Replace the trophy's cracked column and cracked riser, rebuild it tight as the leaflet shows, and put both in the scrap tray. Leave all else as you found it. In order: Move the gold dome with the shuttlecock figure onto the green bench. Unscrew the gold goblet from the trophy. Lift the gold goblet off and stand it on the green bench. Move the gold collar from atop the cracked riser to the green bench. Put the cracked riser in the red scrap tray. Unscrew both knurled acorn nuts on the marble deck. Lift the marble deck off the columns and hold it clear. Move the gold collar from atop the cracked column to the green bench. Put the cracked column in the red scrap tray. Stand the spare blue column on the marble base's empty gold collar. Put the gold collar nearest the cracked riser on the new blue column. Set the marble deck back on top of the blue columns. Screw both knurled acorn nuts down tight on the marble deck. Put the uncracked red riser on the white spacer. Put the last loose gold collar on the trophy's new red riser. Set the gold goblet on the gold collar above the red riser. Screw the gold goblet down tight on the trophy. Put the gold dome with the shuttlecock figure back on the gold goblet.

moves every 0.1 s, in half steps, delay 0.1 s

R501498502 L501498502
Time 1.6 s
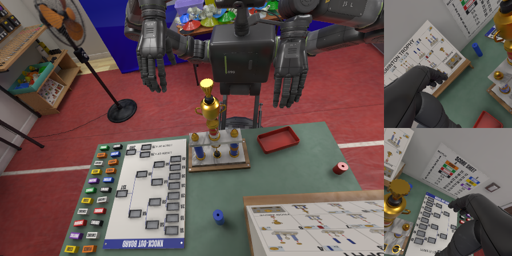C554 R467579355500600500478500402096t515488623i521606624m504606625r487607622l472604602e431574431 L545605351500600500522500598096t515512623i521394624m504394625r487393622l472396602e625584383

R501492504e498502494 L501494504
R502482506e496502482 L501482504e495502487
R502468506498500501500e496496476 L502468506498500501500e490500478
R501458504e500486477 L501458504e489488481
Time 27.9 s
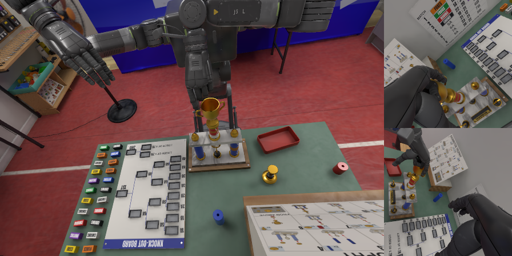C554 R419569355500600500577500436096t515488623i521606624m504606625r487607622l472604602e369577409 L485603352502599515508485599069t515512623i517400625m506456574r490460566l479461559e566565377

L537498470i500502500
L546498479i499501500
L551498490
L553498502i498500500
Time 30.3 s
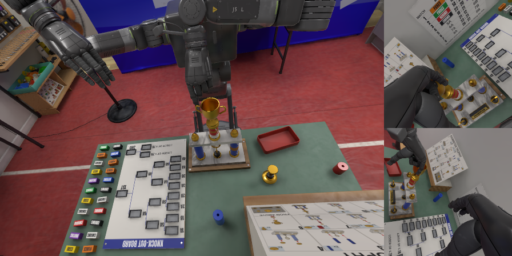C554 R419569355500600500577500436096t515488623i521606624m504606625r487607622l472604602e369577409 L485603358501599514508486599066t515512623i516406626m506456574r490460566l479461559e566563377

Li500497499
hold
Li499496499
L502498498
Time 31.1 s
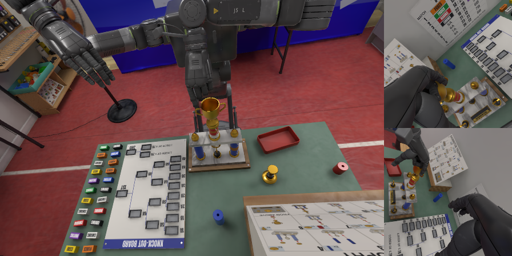C554 R419568355500600500577500436096t515488623i521606624m504606625r487607622l472604602e369577409 L485603353501599514508486599067t515512623i516403626m506456574r490460566l479461559e566564377

L534498466
L542498477
L549496488
L552496498
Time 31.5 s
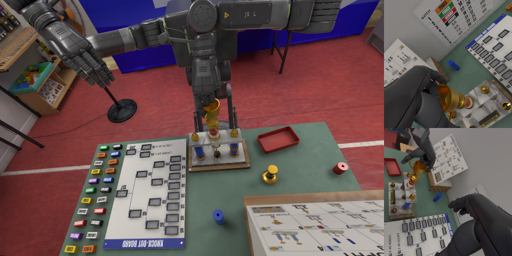C554 R419569355500600500577500436096t515488623i521606624m504606625r487607622l472604602e369577409 L492603346501599514509486599068t515512623i515402626m506456574r490460566l479461559e573566378

L551498508
L547498521
L540498532
L533498538i499501500
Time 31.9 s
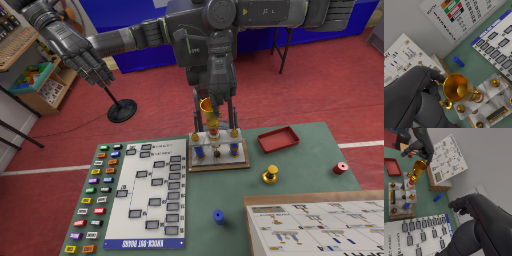C554 R419569355500600500577500436096t515488623i521606624m504606625r487607622l472604602e369577409 L502603348501599514509486599069t515512623i516400625m506456574r490460566l479461559e582567381

L519498544i499503500e520490514
L508496547i500503501
L496496549i500504501
L485498546i500505501
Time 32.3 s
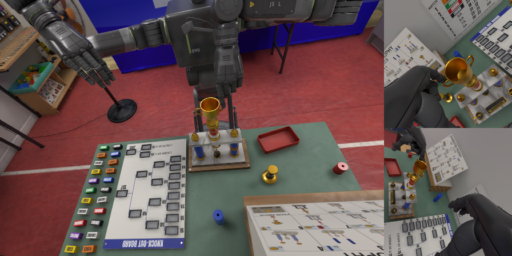C554 R419569355500600500577500436096t515488623i521606624m504606625r487607622l472604602e369577409 L505602357501599514508486599069t515512623i515400625m506456574r490460566l479461559e585565383

L472498539i500505501
L464498532i500504501
L456498521i501504501
L453498510
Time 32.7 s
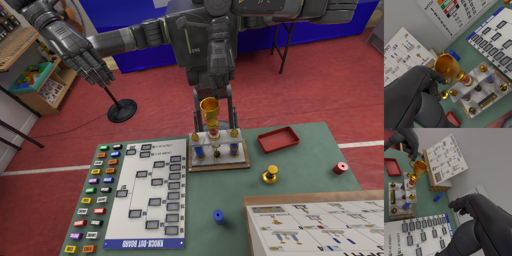C554 R419569355500600500577500436096t515488623i521606624m504606625r487607622l472604602e369577409 L497602365501599514508486599067t515512623i514404626m506456574r490460566l479461559e578563381

L453498497
L456498487
L463498476
L472498469i502500500
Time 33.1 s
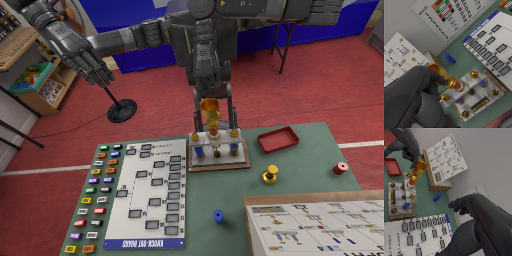C554 R419569355500600500577500436096t515488623i521606624m504606625r487607622l472604602e369577409 L487602362502599514508486599065t515512623i515407626m506456574r490460566l479461559e568562378

L483500462
L493498459
L507498455i501498500e500502500
L519498457
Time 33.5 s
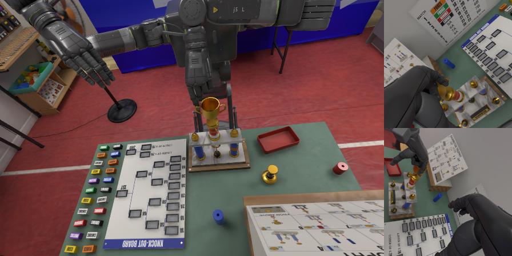C554 R419569355500600500577500436096t515488623i521606624m504606625r487607622l472604602e369577409 L485602353502599514508485599065t515512623i517408627m506456574r490460566l479461559e565563377

L532498464i500497500
L539498471
L546498481i498498499
L551498492
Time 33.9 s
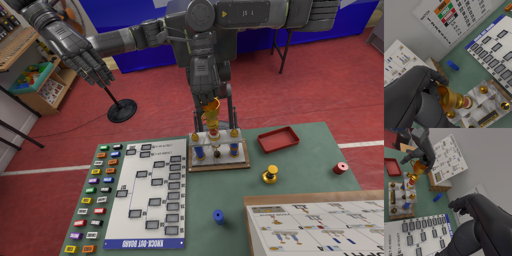C554 R419569355500600500577500436096t515488623i521606624m504606625r487607622l472604602e369577409 L491602346501599514509486599066t515512623i518406627m506456574r490460566l479461559e571565378

L553498506i497499499
L550498516
L543496527
L536496536
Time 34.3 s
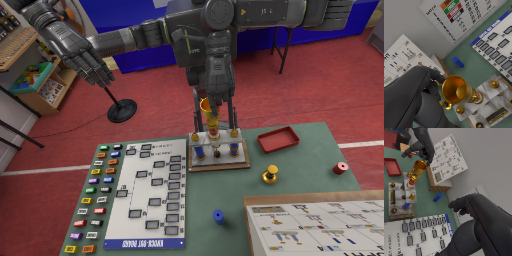C554 R419569355500600500577500436096t515488623i521606624m504606625r487607622l472604602e369577409 L502602348501599514509486599067t515512623i515403625m506456574r490460566l479461559e581567381

L525498543i499502501
L515498545i499503501e516490512
L506498536i500505501
L503498522i500498500
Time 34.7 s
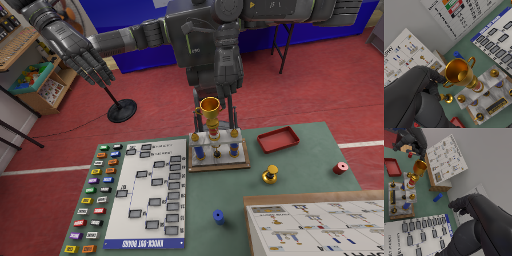C554 R419569355500600500577500436096t515488623i521606624m504606625r487607622l472604602e369577409 L505602356501599514508486599067t515512623i514404626m506456574r490460566l479461559e585565384

L508498499i501491498
L514498478i501490498
L509498459
L498498446
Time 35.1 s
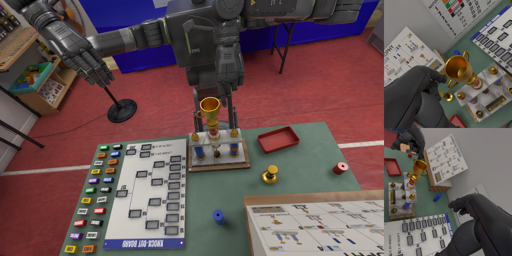C554 R419569355500600500577500436096t515488623i521606624m504606625r487607622l472604602e369577409 L507602352501599514508486599071t515512623i515395624m506456574r490460566l479461559e586567383

L476500448
L459502460496500500500
L453504479488500501500
L457506495480500502500
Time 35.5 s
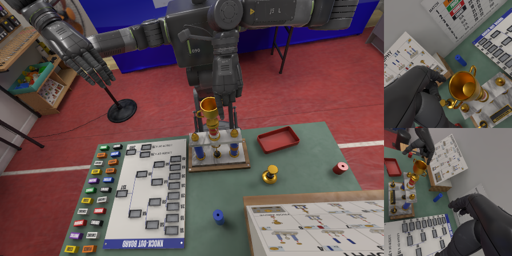C554 R419569354500600500577500436096t515488623i521606624m504606625r487607622l472604602e369577409 L499603343501599511508489599071t515512623i515396624m506456574r490460566l479461559e578567379

L470508503480500502500
L482506504484500502500e488494497
L492502503
hold
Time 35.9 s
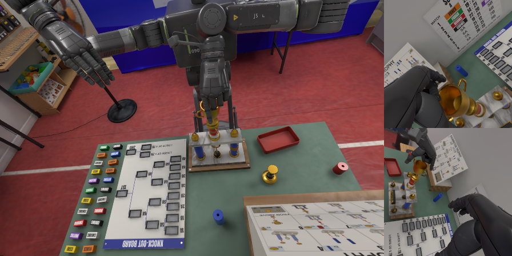C554 R419568355500600500577500436096t515488623i521606624m504606625r487607622l472604602e369577409 L494604343500600500508500600071t515512623i515396624m506456574r490460566l479461559e575566379

hold
hold
hold
hold
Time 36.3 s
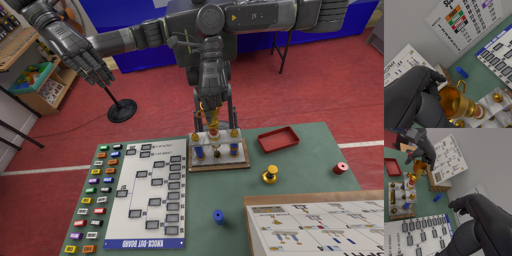C554 R419569355500600500577500436096t515488623i521606624m504606625r487607622l472604602e369577409 L494605343500600500508500600071t515512623i515396624m506456574r490460566l479461559e575566379

hold
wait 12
Lt500498501i500501500
Lt500490501i499505501
Li499505501
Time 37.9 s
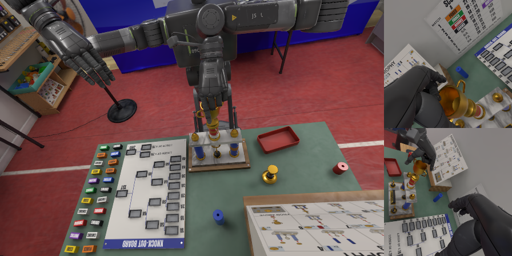C554 R419569355500600500577500436096t515488623i521606624m504606625r487607622l472604602e369577409 L494605343500600500508500600065t515509624i515401626m506456574r490460566l479461559e575566379

Li500502500
Lt500495500i500498499
Lt500493500
Lt500493500i500496498
